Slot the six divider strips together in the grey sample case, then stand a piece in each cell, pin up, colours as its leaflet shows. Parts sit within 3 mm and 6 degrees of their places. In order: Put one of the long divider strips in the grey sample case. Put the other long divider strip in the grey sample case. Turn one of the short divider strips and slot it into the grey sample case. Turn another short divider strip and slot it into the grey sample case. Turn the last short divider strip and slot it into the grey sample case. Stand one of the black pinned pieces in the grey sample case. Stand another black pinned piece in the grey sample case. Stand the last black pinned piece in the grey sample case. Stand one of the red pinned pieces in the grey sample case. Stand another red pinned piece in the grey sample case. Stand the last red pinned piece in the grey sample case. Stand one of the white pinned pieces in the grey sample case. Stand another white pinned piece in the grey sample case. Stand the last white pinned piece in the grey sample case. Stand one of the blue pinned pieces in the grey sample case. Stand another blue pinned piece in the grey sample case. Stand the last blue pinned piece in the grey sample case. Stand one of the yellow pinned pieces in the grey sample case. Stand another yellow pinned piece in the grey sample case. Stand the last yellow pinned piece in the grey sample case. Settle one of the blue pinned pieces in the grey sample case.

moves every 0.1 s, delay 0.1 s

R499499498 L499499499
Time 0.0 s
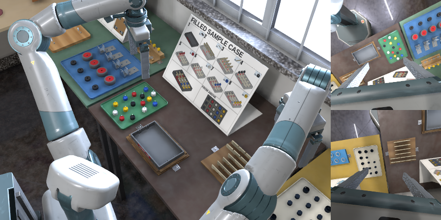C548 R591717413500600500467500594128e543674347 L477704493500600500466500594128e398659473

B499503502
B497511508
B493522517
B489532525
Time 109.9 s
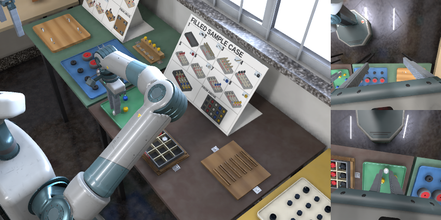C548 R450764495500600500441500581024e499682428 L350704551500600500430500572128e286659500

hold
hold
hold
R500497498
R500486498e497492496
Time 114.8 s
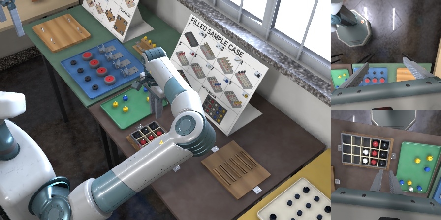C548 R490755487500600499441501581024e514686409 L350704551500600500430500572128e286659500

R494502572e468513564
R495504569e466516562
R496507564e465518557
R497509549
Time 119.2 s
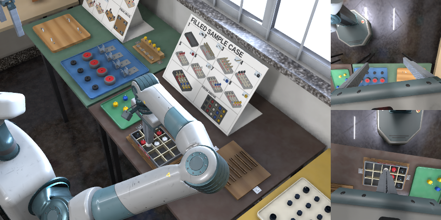C548 R485756448500600500441500581002e523685373 L350704550500600500430500572128e286660500

hold
R500500499
hold
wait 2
R500509499
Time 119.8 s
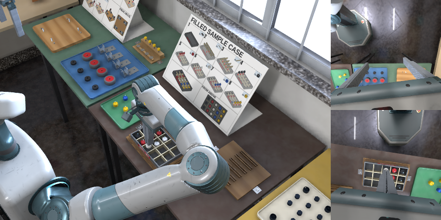C548 R485756448500600500441500581002e523686373 L350704550500600500430500572128e286660500

R500517499e503505503
R500519499
R500513499
R499506499
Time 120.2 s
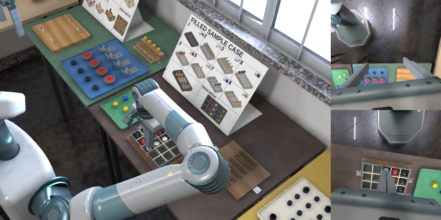C548 R485761448500600500441500581002e524687373 L350704551500600500430500572128e286659500

R499502499
hold
hold
R500499499500500500522
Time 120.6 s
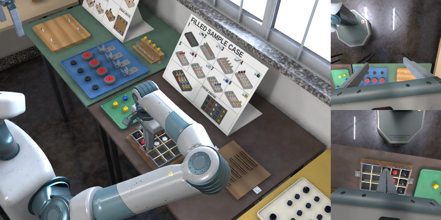C548 R484762448500600500441500581002e524687374 L350704550500600500430500572128e286659500

hold
hold
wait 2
R500493499
R500487501
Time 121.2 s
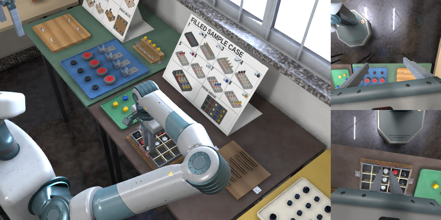C548 R485762448500600500441500581024e524687374 L350704550500600500430500572128e286659500

R501483515
R502483531
R503487547e490492541
R504491556e488494548
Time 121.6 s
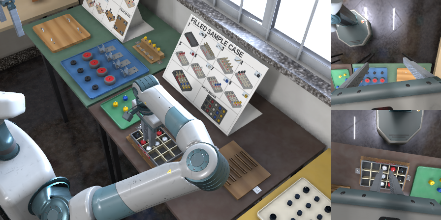C548 R485758452500600500441500581024e523686377 L350703550500600500430500572128e286659500

R504494560e486496552
R504496561
R504498562
R504500562
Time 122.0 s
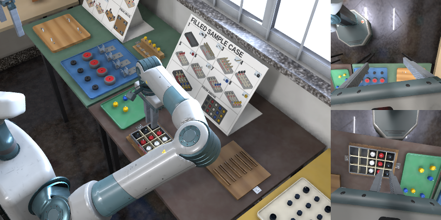C548 R487755474499600499441501581024e518684398 L350704551500600500430500572128e286660500

R505501563
R505503562e479509552
R505506558
R504508550
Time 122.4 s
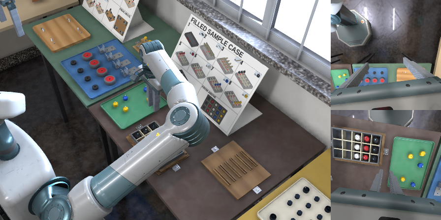C548 R488756496499600499441500581024e511687416 L350704551500600500430500572128e286659500

R503509533
R502508517502500499500
R501506504
hold
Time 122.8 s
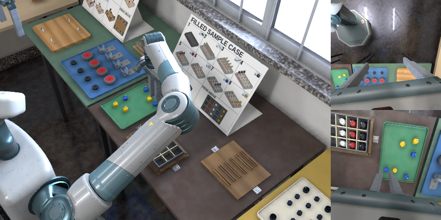C548 R489758506499600499441500581024e508690424 L350704551500600500430500572128e286659500

hold
hold
R500505499
R500511499
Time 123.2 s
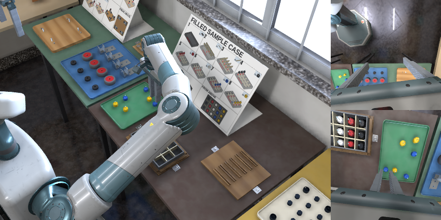C548 R489759507500600500441500581024e509691423 L350704551500600500430500572128e286659500

R500513498
R500510498
R500505498
hold
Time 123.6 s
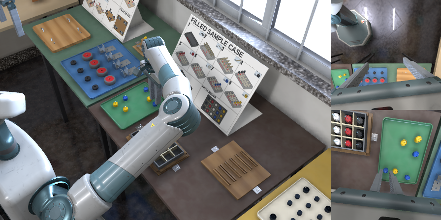C548 R489763507500600500441500581024e509692424 L350704551500600500430500572128e286659500

R500500499
hold
hold
R500499499500500500476
hold
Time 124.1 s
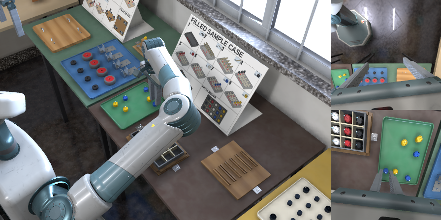C548 R489764507500600500441500581024e510693424 L350704551500600500430500572128e286659500

hold
hold
R500492499
R500479499
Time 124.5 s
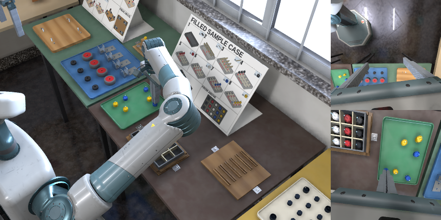C548 R489764507500600500441500581002e510693424 L350704551500600500430500572128e286659500

R502470491
R505471477
R510478462e513485466
R514486450e519488455
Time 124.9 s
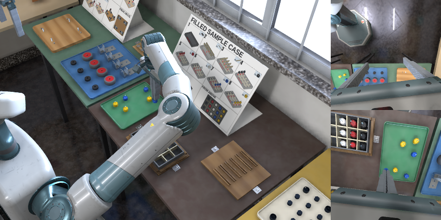C548 R490756504500600500441500581002e509689421 L350704551500600500430500572128e286659500

R516491443e522491449
R517494440e522496447
R517495440e521499446
R517497440e519502445
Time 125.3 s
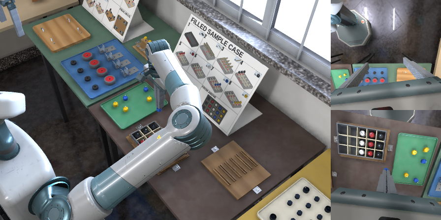C548 R495753487500600501441499581002e516685404 L350704550500600500430500572128e286659500

R517498440e517504445
R517499439e516506444
R516501441e514508445
R515503445e511509449
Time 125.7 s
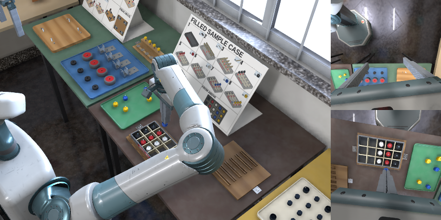C548 R500752467500600501441499581002e522686385 L350704550500600499430500572128e286660500

R511507458
R507511474
R503511489
R501508497
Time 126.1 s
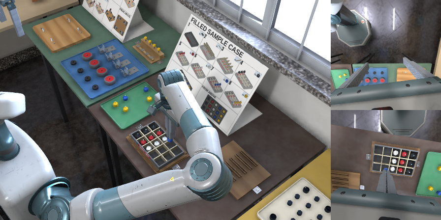C548 R504754452500600501441499581002e525689370 L350703550500600500430500572128e286660500

hold
hold
hold
R499509499
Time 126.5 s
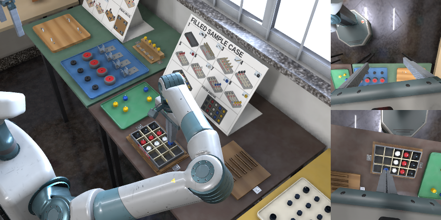C548 R504756452500600500441500581002e526691369 L350704550500600500430500572128e286659500

R499517499
R499519499
R500513499
R500506499
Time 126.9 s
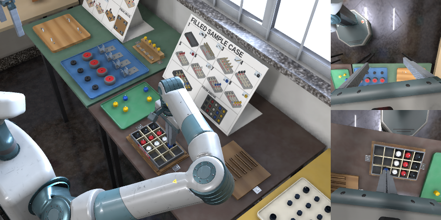C548 R504761452500600500441500581002e527693370 L350704550500600500430500572128e286659500

hold
hold
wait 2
R499500499500500500522
hold
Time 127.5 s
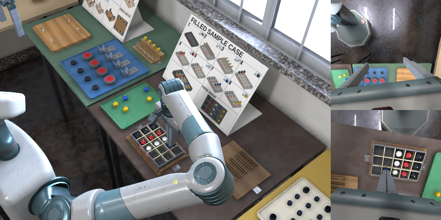C548 R504762452500600500441500581002e527694370 L350704550500600500430500572128e286659500

hold
R500499499
R500498499
R500492499
R498486502
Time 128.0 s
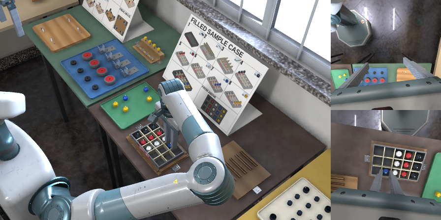C548 R504762452500600500441500581024e527693370 L350704550500600500430500572128e286659500

R489483514e493486516
R478484528e489482533
R468488542e485481551
R461491551e483484559
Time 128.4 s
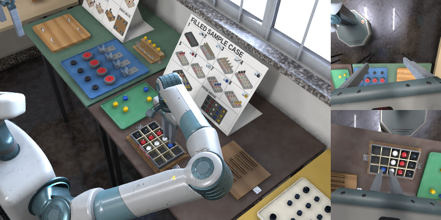C548 R502758455500600500441500581024e526690374 L350703550500600500430500572128e286659500

R458494555e480487564
R457496556e477490564
R457497555e474492563
R457498556e472495562
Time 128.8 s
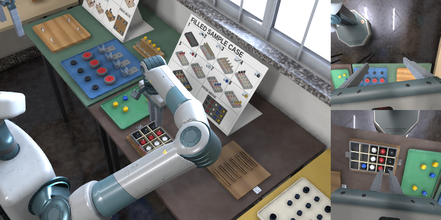C548 R489756473500600499441501581024e519685395 L350704551500600500430500572128e286659500

R457499556e469497561
R457500556e466500560
R457502555e464502558
R458503555e462505557
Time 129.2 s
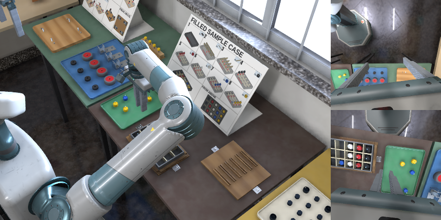C548 R474755493500600499441501581024e509683416 L350704551500600500430500572128e286659500

R461505551e463508552
R465507545e465509545
R477508530e477509530
R488508515
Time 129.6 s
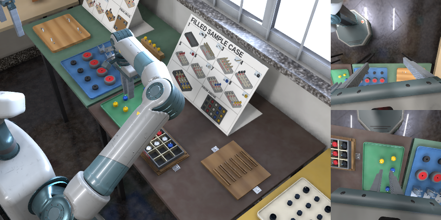C548 R460757512500600499441501581024e494685436 L350704551500600500430500572128e286659500

hold
hold
R500500499
hold
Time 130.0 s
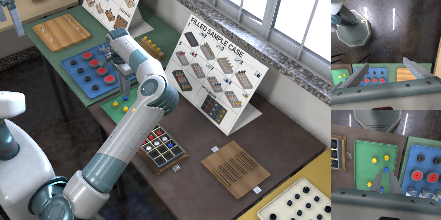C548 R458759515500600500441500581024e494686438 L350704550500600500430500572128e286659500

hold
hold
R501505500
R501511500
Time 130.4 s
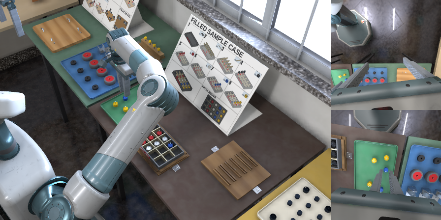C548 R458759515500600500441500581024e494686438 L350704551500600500430500572128e286659500

R501513500
R500510500
R500505499
hold
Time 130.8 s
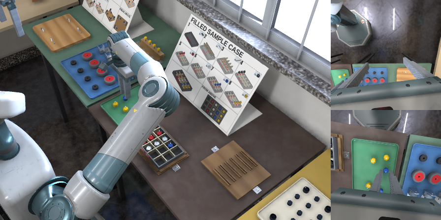C548 R458764515500600500441500581024e495689438 L350704551500600500430500572128e286659500

hold
hold
R500499499500500500476
hold
hold
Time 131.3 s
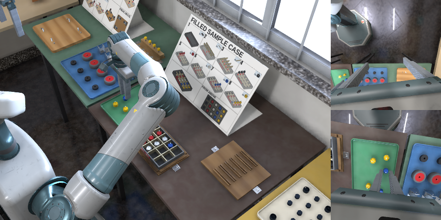C548 R458764515500600500441500581004e495689438 L350704551500600500430500572128e286659500

hold
R500497499
R500486499
R501474496
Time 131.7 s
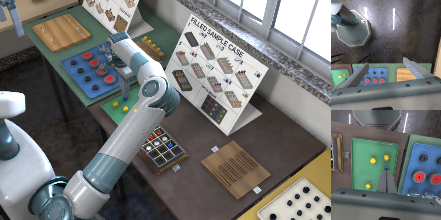C548 R458763515500600500441500581002e495689438 L350704551500600500430500572128e286659500

R509470483
R518475467
R528483452e530486456
R533489443e535489448
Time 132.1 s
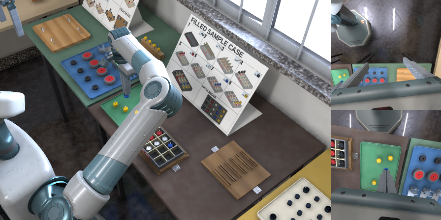C548 R462755509500600500441500581002e497685434 L350704551500600500430500572128e286659500

R535492438e535491443
R535494436e535496441
R535496436e533499440
R536497436e531502439
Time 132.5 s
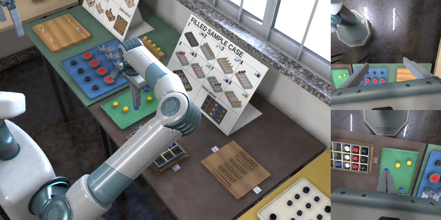C548 R473753489500600501441499581002e508681414 L350704550500600500430500572128e286660500

R536498436e528505437
R536498436e526508436
R536499436e523511435
R536501437e520513435
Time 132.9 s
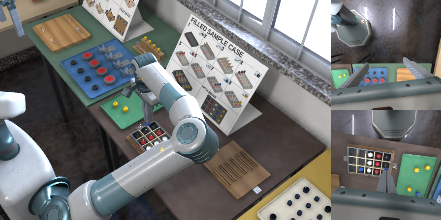C548 R486752466500600501441499581002e520683387 L350704550500600500430500572128e286660500

R534503440e516515437
R530505447
R520509464
R510512481
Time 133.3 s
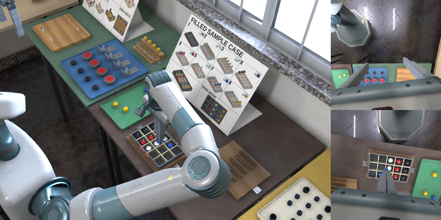C548 R496753449500600501441499581002e524687371 L350704550500600500430500572128e286660500

R503510494
hold
hold
hold
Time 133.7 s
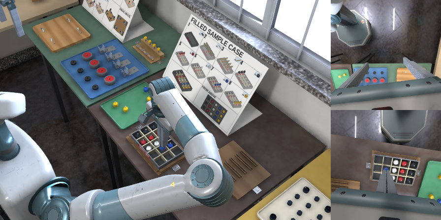C548 R497756446500600500441500581002e526690366 L350704551500600500430500572128e286660500

R500508499
R500516499
R500519499
R500514499
hold
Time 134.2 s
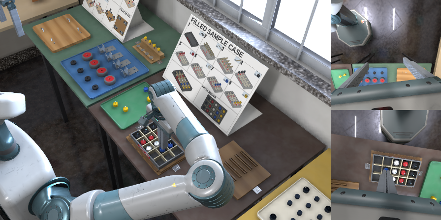C548 R497760446500600500441500581002e527692367 L350704550500600500430500572128e286660500

hold
hold
R500499498
R501499497
hold
